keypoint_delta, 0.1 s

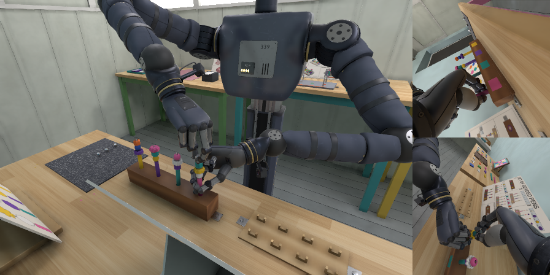R -25 258 419, 2 100 -7, 66 -6 -75, 3, tips 14 38 125, 24 54 126, 6 58 125, -10 43 56, -22 42 51. L -25 342 408, -54 26 -80, 83 0 -55, 0, tips 14 -40 123, 24 -54 126, 7 -50 124, -10 -43 56, -22 -42 51. Base. Camera 407, -1 46 89, 100 3 0

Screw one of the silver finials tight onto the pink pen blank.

R503500502501500496495501503t503513496i498495498m500495498r500499500l501500501 L503499507500501500500501500t503467482i492529483m499508495r500500500l500500500 B500500500
